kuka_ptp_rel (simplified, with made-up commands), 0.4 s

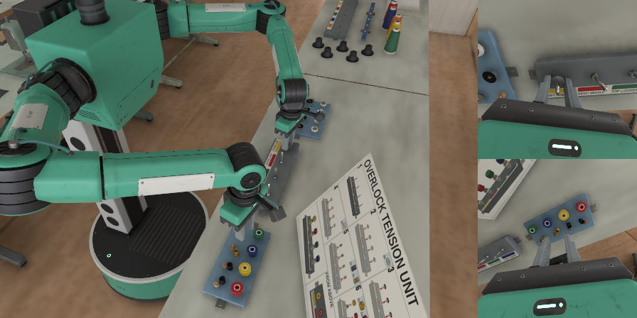R joints 115 48 -121 94 -75 77 -126, 624 -320 160, 0 -1 -100, -24 -97 1, 27. L joints 88 31 -100 94 -92 80 -130, 607 119 52, -1 0 -100, -23 -97 0, 25. Torso joints 633. Base. Camera 799 -753 848, -28 66 -70, 93 37 -2

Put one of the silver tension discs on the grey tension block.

L: PTP_REL {A1 -0.42, A2 -0.07, A3 -0.20, A4 -0.14, A5 -0.38, A6 -0.40, A7 0.01}
L: GRIP(18.7)
